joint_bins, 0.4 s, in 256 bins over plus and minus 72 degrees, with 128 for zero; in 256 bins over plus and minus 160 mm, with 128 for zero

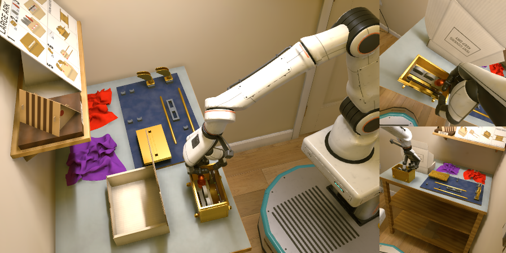R joints 13 13 108 -22 52 -3, 564 -118 92, -38 6 -92, 86 -34 -38, 4, tips 24 49 155, 25 85 157, 9 63 102, -14 58 91, -30 56 82. Torso joints 459. Camera 885 507 1136, -25 -61 -76, -89 44 -6

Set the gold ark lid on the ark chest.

128 127 128 128 129 128 6 128 128 128 128 128 128 128 127 130 128 127 130 127 127 129 128
